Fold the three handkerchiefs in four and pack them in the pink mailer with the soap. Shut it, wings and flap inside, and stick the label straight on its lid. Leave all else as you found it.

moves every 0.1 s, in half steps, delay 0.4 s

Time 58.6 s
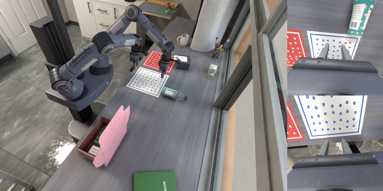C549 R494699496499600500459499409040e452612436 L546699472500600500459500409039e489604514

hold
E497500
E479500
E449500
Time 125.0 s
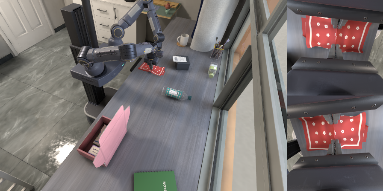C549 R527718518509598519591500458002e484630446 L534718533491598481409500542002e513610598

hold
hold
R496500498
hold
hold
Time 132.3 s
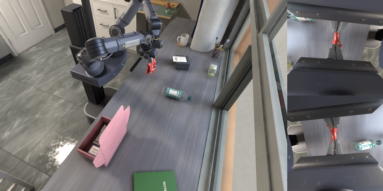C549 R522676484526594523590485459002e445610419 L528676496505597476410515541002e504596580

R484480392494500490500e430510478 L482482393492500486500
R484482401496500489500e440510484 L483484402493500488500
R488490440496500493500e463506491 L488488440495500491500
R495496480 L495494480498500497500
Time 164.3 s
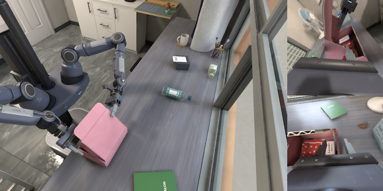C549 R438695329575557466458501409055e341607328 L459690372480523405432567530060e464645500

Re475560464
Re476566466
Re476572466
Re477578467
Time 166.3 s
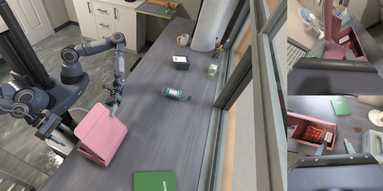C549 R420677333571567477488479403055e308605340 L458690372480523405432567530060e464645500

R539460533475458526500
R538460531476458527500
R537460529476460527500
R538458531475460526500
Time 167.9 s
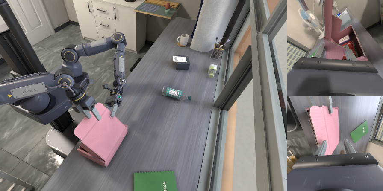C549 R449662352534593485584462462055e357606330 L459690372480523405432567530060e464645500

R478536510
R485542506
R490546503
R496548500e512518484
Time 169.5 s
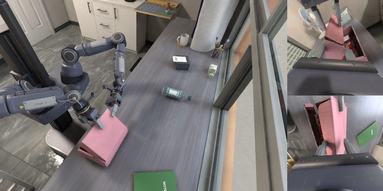C549 R449684353534593485585463462055e362613326 L459690372480523405432567530060e464645500

L494500501500502500505
R502500499501500502500
R502502499
R502504499501500502500
R502504499501500502497
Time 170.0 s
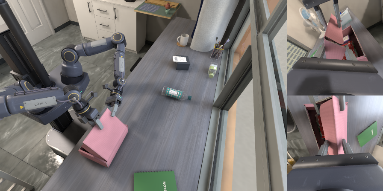C549 R450684353534593485585463462038e362613325 L459690372481522404432567529060e464646500

hold
hold
hold
hold
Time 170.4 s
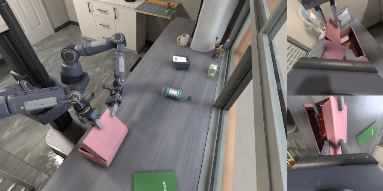C549 R450684352533593486585464462032e362613325 L459690372481522404432567529060e464646500

hold
L496500500500502500520
hold
hold
hold
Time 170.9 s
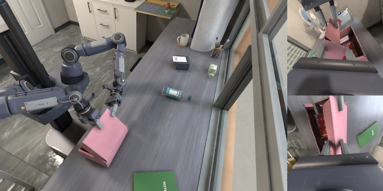C549 R450684352532594486586465462031e363614325 L459690372481522404432567529060e464646500

hold
hold
hold
hold
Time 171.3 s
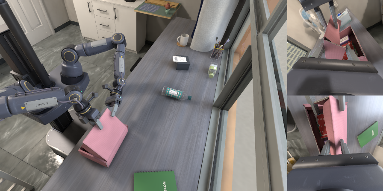C549 R450684352532594486585465462031e363614325 L458690372480522404432567529076e464646500

L498498501
hold
L500496512
L504492528
L510488550
L513484566503500501500
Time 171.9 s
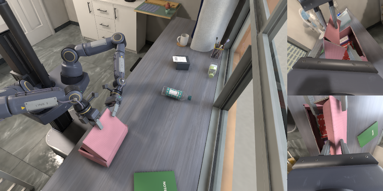C549 R450684352532594486585465462031e363614325 L458690372480522405432567530080e464646500

R497508502498500497500 L514482577503502501500
R489516504494502490500 L513480580
R482524505491502480500 L511484563
R479530507489502476500e479492500 L504490532
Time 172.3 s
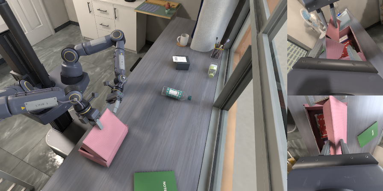C549 R450684352533594486585465462031e363614325 L460689378480522405432567530080e463643504

R479532507488500475500
R479534507488500475500
R481536506488500475500
R481536506490500474500
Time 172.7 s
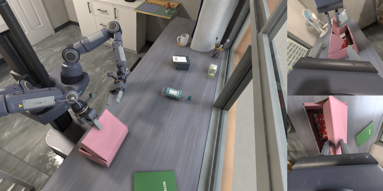C549 R448687353540590482582456463032e360612326 L463685393480523405432567531080e456633515

R485536506491500475500
R487536505489500476500
R491528505491500480500
R495514503496500489500
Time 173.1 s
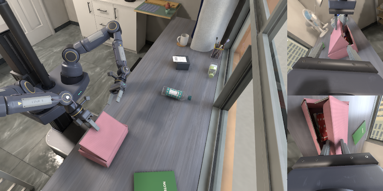C549 R444695355558577473571436469032e358612326 L463685394479523405432567531080e456632515

R498502501
hold
hold
hold
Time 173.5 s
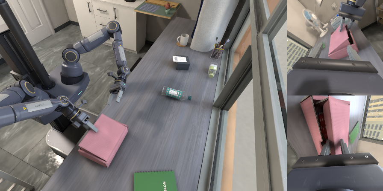C549 R442701356569565469559424474032e362621320 L463685394479523405432567531080e456633515

hold
R499498498
L499500498
hold
R500500500
L498498501
R500500500500500500523
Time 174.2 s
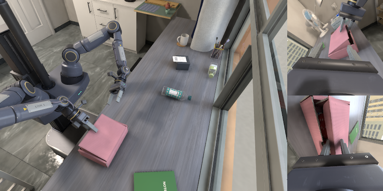C549 R442701356569565469559424474032e363622320 L463685394479523405432567531080e456633515

R494502501503500510500
R489502504511500524500
R485502506516500532500e485460522
R485500506514500533500e489466520
R488498507514500533500
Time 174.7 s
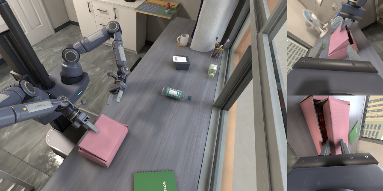C549 R442701356569565469559424474031e363622320 L463685394479523405432567531080e456633515

R488498507514500533500
R488496507517500534500
R487496505517500534500
R488502507515500531500
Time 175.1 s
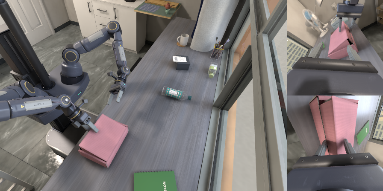C549 R440702356557578474571438468055e360614324 L463685394479523405432567531080e456633515

R490510506512500525500
R491518505508500518500
R492524502505500513500
R492528502503500510500
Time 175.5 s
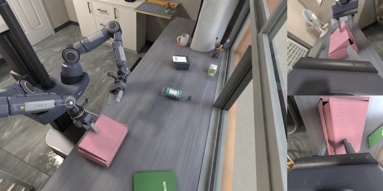C549 R438701357534593485585463462055e360612326 L463685394479523405432567531080e456633515

R494528501502500508500
R497520502501500506500e515522489
R498510501
hold
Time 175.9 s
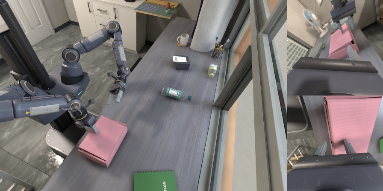C549 R437704358520598491589479460055e364616324 L463685394479523405432567531080e456633515

hold
R499486498503500498485 L524498537504490495460
R498472497506500499500 L552498574507480489460
R500462496 L563498593508476486460
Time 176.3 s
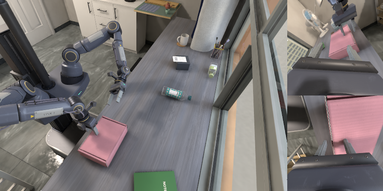C549 R436708358516598493590483460055e367619323 L463685393479523405432567531080e456633515

R501464497504500500500 L563498593508476486500
R501466497504500500500 L564500592509476488463
R500466496506500499500 L563500590509476488500e454476540
R499466494 L563498590509476488500e457482538
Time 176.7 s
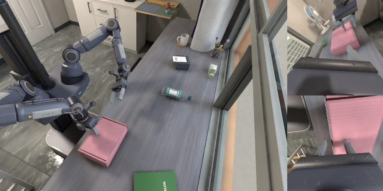C549 R436706358516598494590483460055e365618323 L467685398484526405432568529080e452629520

R499466494504500500500 L564498592508476486500
R500466493506498499500 L562498591508476486500
R501468490506500499500 L564498592509476488500
R501470486506500499500 L563496590509476488500e466490522
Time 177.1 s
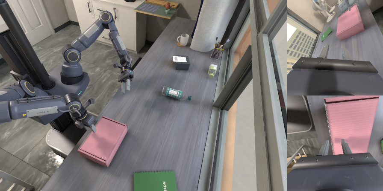C549 R436698357517599498590484459040e361616324 L482685420506533406435573521040e442622530

R502472483506500499500 L562496591508476486500
R502476480508500498500 L563496593508476486500
R503480482510498497500 L563496593509476488500
R503486482513498499500 L562498591509476488500e483506519
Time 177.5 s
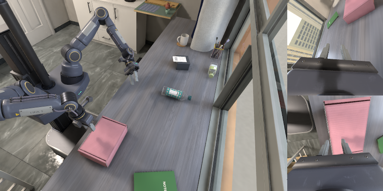C549 R437692356517599502590485459040e357614324 L494685437523537410438577516036e433618536

R503488482515498498500e489526481 L562496591508476486500
R503490482515500498500 L561496594508476486500
R502492480515500498500 L561496594508476486500
R503494477517498497500 L562496596509474488500
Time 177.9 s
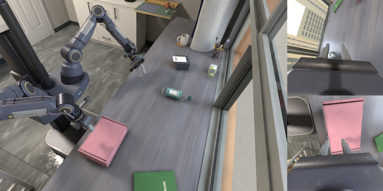C549 R438686352519598508590486458040e354614323 L509684460544540419444582510036e427617539

R503494477516498496500 L560496592509476488500e498522517
R504496475517500497500 L561494594508476486500
R503496473515500498500 L560494597508476486500
R505498472515498498500 L561494594508474486500
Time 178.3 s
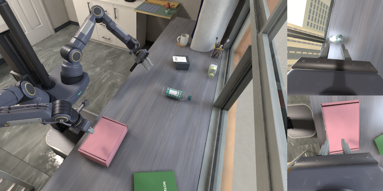C549 R439684348519596519590490458040e351619319 L523684479561539431451587506036e424620543

R505498472516498496500 L559494595509474488500
R505498472517498497500 L560494597509474488500e511538512
R503498473515498498500 L559492595508476486500
R505498472515500498500 L557494596508476486500
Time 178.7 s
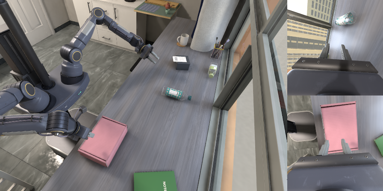C549 R440683342521593531590494458040e350625316 L536683499575537445459591504036e424624547

R505498472517500497500 L557492596508476486500
R504498470517498497500 L560492597510476485500
R504498475514498497500 L552494588509476488500
R503498485508500498500 L532496556505484493500
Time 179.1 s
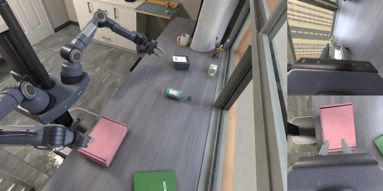C549 R441683336522588541591497459040e350631313 L549682520587532462466594503036e427632549

hold
R497498499 L499496503
hold
hold
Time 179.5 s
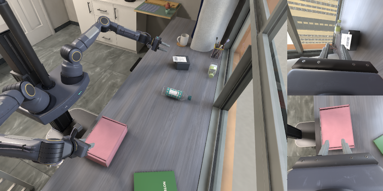C549 R443683331523582552591500459040e351637311 L562681540595525480475597504036e432640549

hold
hold
L498496497
hold
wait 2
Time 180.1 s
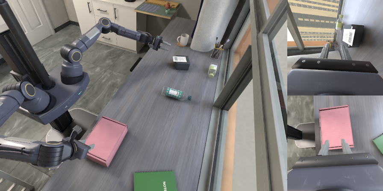C549 R443683330524582552591500459040e351638311 L563681542595524482476597504036e433642548

L503530494500494500500
L509564488500488500500
L514582485500486500500
L515574487500486500500
L519558489500488500500
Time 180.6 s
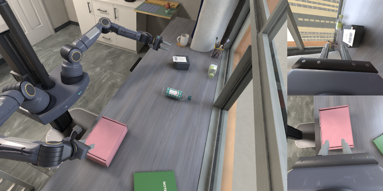C549 R443683330524582552591500459040e351638311 L563681542595524482476597504036e433642548

L527540494499492498500
L531524494
L534514495500498500500
L535506496
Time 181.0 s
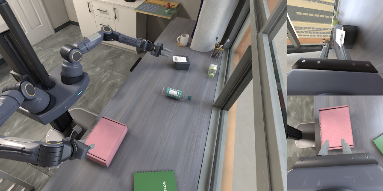C549 R443683330524582552591500459040e351638311 L566694539596525490476597502036e434662551

L531504498
L519500501
hold
L498498501
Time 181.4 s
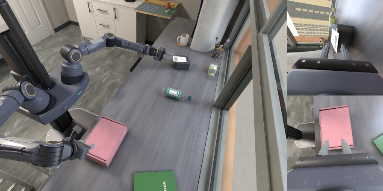C549 R443683330524582552591500459040e351638311 L573703538597524495476597501036e440669545

hold
L497498499502500499464
L497498499
hold
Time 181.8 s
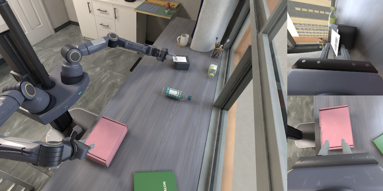C549 R443683330524582552591500459040e351638311 L578704538597524495476597501036e445667540

hold
hold
hold
hold
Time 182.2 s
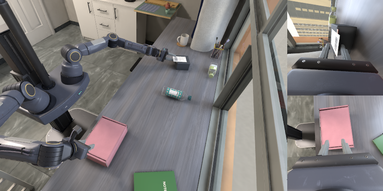C549 R443683330524582552591500459040e351638311 L578704538597524495476597502036e445667540

L497498499
hold
hold
L493476500
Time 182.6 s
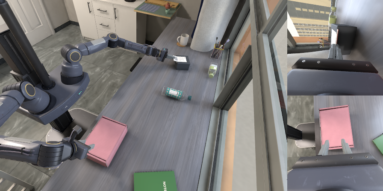C549 R443683330524582552591500459040e351638311 L578704538597524495476597502000e445667540

L486452499
L471426498
L463420491498502501500
L452434461498512501500
L441460425500524500500
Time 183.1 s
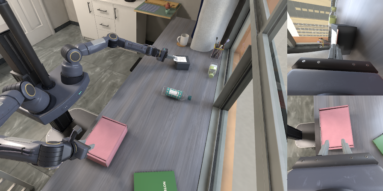C549 R443683330524582552591500459040e351638311 L578704538597524495476597501000e445667541

L436484405499530498500
L437494398499532498500
L437498393499532498500
L436498392499532498500
